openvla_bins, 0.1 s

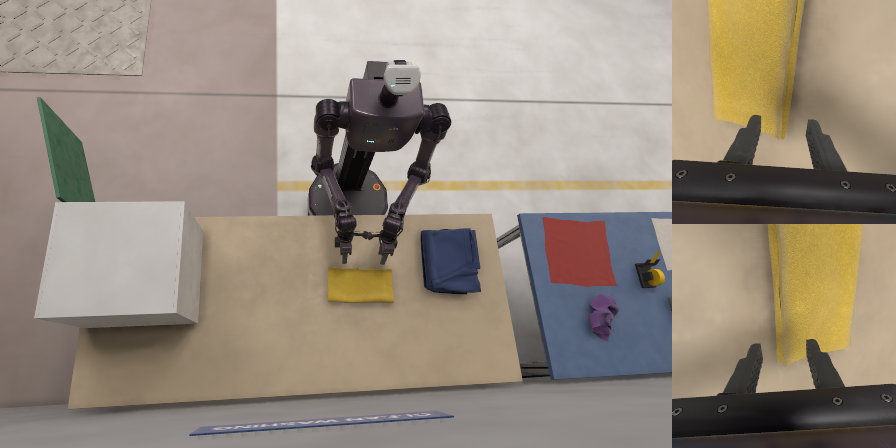R 36 144 1833, -4 71 71, 7 71 -70, 46. L 206 149 1851, -13 70 70, -7 -71 70, 47. Base. Camera 2686, 10 -33 -94

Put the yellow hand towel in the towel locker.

128 136 133 136 128 129 108 128 137 133 136 128 129 111 128 128 128
